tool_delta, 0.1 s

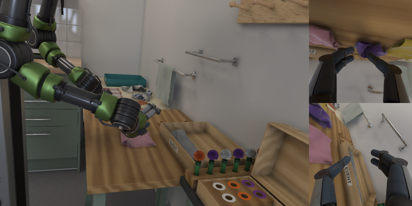R 18 311 866, 47 6 88, 38 -91 -14, 49, tips 0 -33 145, 12 33 146, -12 32 146. L -122 396 1108, 70 70 16, -28 6 96, 30, tips 0 24 145, 12 -23 146, -12 -23 147. Camera 455, 3 28 96, 99 -10 0

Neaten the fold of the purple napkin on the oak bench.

R499500500499500501501t500500500i500500500m500500500 L503500500499500501500t500500500i500500500m500499500
